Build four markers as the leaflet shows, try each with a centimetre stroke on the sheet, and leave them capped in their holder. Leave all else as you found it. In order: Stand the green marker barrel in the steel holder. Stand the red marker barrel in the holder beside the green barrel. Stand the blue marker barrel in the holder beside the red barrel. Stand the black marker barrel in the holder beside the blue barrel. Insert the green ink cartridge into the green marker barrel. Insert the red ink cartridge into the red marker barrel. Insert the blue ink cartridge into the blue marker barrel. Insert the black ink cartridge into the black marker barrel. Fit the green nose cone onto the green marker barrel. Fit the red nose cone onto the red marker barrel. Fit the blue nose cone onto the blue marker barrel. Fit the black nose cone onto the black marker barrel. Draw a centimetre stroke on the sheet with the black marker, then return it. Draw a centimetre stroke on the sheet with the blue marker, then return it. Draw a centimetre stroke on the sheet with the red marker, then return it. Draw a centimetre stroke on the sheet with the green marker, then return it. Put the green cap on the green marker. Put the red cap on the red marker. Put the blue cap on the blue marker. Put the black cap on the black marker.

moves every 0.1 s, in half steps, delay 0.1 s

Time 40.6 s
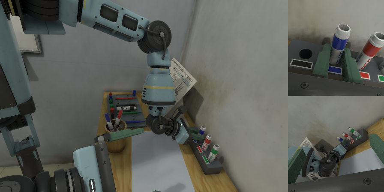C530 R510564299586510551533565432110e387550260 L574611368593534512513501401020e513520389

L500502500502500501511
hold
hold
hold
L490490498
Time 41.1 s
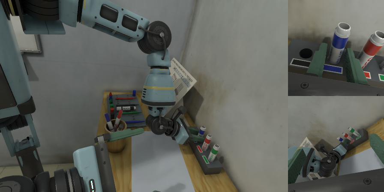C530 R510564299586510551533565432110e387550260 L574611368593535512513501401031e513521389

L469472495
L452456505499506506500
L440448522500514515500
L434442541502522525500
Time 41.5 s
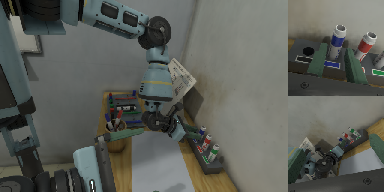C530 R511564299586510551533565432110e387550260 L568606368592536511511501401031e512516394

L429440554501528533500e437404632
Re498498504 L424442561500530539500e416390625
L414448572502528546500
L403466578500522555500
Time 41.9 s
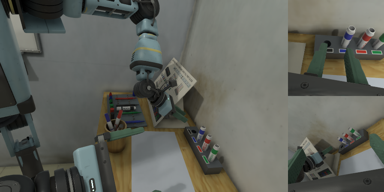C530 R510564299586510551533565432110e387551261 L550592380579561494490502401031e495490425

L397480582498510560500
L393502580498500565500
L399516576499492563500
L406526571500486561500
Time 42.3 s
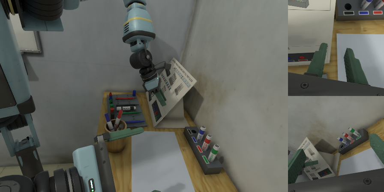C530 R510564299586510551533565432110e387550261 L531589395551586489485496401031e484473429

L416530564501482557500
L424530559502480551500
L426532555503480549500
L423532556502480551500
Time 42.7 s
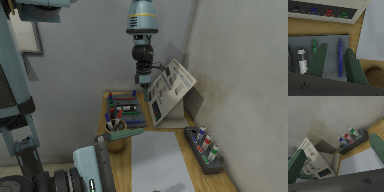C530 R510564299586510551533565432110e387550261 L513594409513599493499493400031e492464418

L421534557502480551500e556544450
L427542553504482547500e544566473
L434550548503484543500e533576490
L454552535503490528500
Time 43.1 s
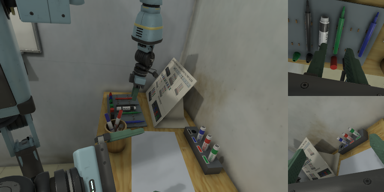C530 R510564299586510551533565432110e387550261 L497602420478597494516497401031e504473408

L480548515502496512500
L494530504
hold
hold
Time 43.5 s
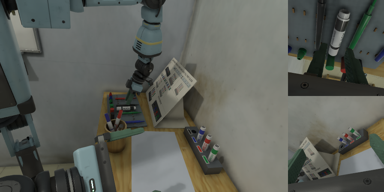C530 R510564299586510551533565432110e387550261 L490611425466594493521501402031e506485409

hold
L501518498
L501534498
L500538500
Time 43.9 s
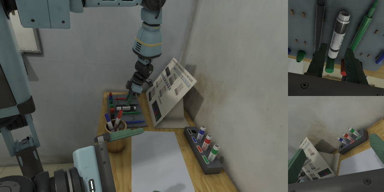C530 R510564299586510551533565432110e387550261 L490615425466594493521501402031e506488410

L502534501
L500526500
L500520500
L500512500
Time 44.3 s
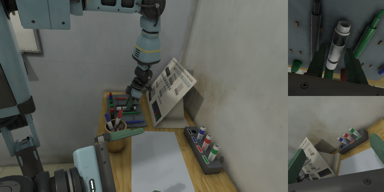C530 R510564299586510551533565432110e387550261 L490620425466594493521501402031e506493411

L501508498500500500469
hold
hold
hold
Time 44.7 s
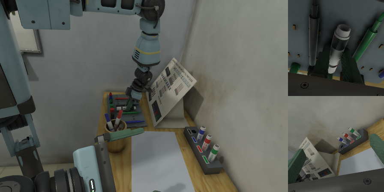C530 R510564299586510551533565432110e387550261 L490622425466594494521501402020e506495411

L499494502
L500472500
L501448498
L507428494502502496500
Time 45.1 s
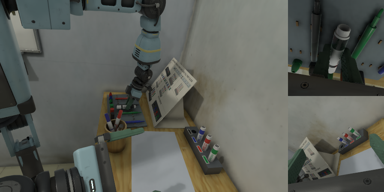C530 R510564299586510551533565432110e387550261 L490618425466594494521501402019e506493411

L516422483500504491500
L539434460500512476500
L562452437500520459500
L578464420503526447500
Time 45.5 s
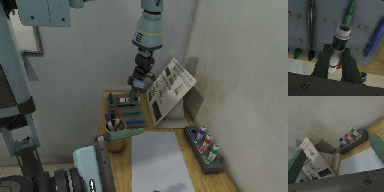C530 R510564299586510551533565432110e387550261 L499602416483599496512498401019e504472407

L587470414504526441500
L599474412504522436500
L608476416504516434500
L617480422505508433500
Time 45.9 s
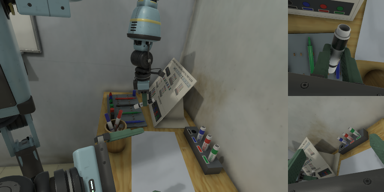C530 R510564299586510551533565432110e387550261 L516597400523597499496500400019e499467411

L625484432506498431500
L631490444505486433500
L630494456506476435500
L628498466505470439500
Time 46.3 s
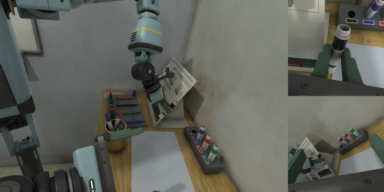C530 R510564299586510551533565432110e387550261 L543594387565576506502507400019e501480415

L623500473502468440500
L607506479502470446500
L589516482502474455500
L555530489501484472500
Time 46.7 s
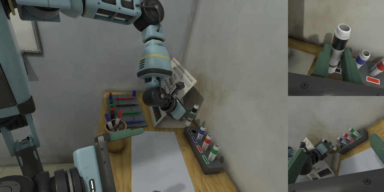C530 R510564299586510551533565432110e387550261 L570595381588540527528503404019e507510408

L524538495499494487500
L507528499501498494500
hold
hold
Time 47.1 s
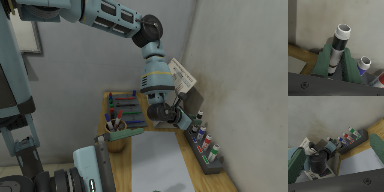C530 R510564299586510551533565432110e387550261 L573600380589534530531501405019e507518405

hold
L500508500
L502514501
L500514500
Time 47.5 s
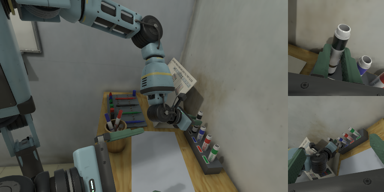C530 R510564299586510551533565432110e387550261 L573601380589534530531501405019e507519405

L499512502
L499514502
L500518500
L500524500
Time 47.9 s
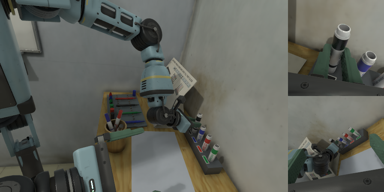C530 R510564299586510551533565432110e387550261 L573604380589534530531501405019e507521404

L500530500
L500530500
L500524500
hold
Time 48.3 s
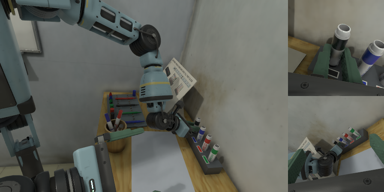C530 R510564299586510551533565432110e387550261 L573610380589534530531501405019e506526402

L500504500
hold
hold
L500502500500500500512
hold
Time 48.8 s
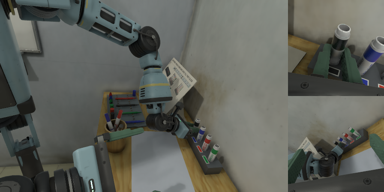C530 R510564299586510551533565432110e387550261 L573611380589534530531501405019e506527401

hold
hold
L490490498
L474474491
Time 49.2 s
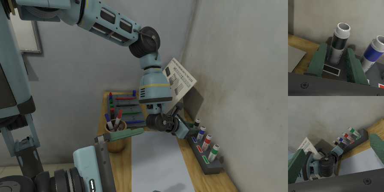C530 R510564299586510551533565432110e387550261 L573611380589534530531501405031e506527401

L452460490499504506500
L435454494499512517500
L419450502498522530500
L403450508498530540500
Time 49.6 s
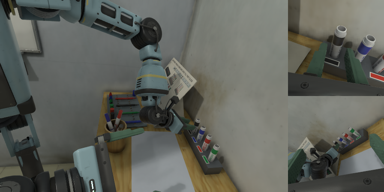C530 R510564299586510551533565432110e387550261 L561603379588542524525503403031e506511408

L391450514498534549500
L386452521497534553500e471346531
L383462534494528559500
L384480552493518562500
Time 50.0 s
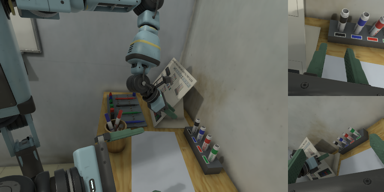C530 R510564299586509551533565432110e387550261 L541593381574567506503506400031e504488414

L393502571494504565500
L407524588494490565500
L422542599495480563493
L433554604495472561500
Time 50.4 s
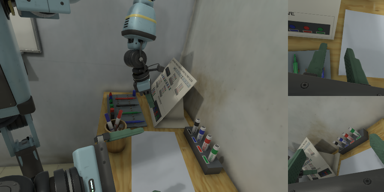C530 R510564299586509551533565432110e387550261 L519592396537593499498500400031e497466414

L446560594497472553500
L459564574498476540500
L472560549500484526500
L485552524501492513500
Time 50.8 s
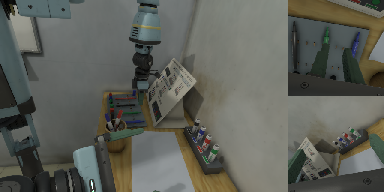C530 R510564299586510551533565432110e387550261 L507605415500600499517499402024e501473412

L494536508
L497516503
hold
hold
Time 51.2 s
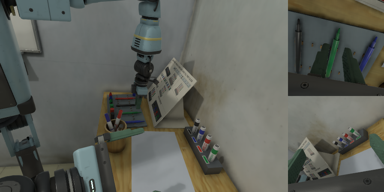C530 R510564299586510551533565432110e387550261 L505613418494600499521501402024e503481412

hold
L502516501
L502534501
L500538500
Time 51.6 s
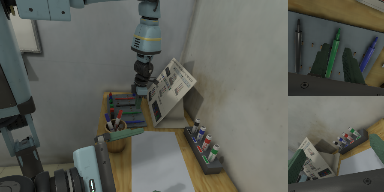C530 R510564299586510551533565432110e387550261 L504615418494600499521501402024e504484412

L501534498
L501526498
L500520500
L499512502
